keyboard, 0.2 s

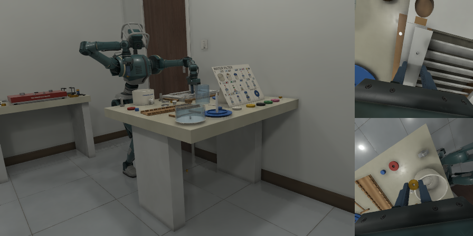R -364 73 1847, 0 100 0, -40 0 92, 24. L 128 267 2075, 1 100 0, -64 0 77, 35. Base. Camera 1055, -1 22 97, 100 6 0

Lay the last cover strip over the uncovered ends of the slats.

R> x24 L> a1 f3 s1 z11
